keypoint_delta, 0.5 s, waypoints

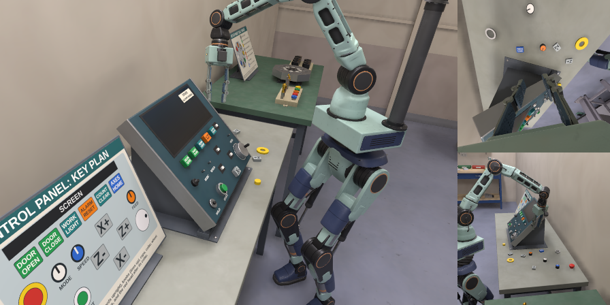R -5 447 1293, 2 94 -34, 96 8 27, 44. Base. Camera 1480, 4 47 88, 100 -9 0

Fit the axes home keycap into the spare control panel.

R439674510497506516502496487
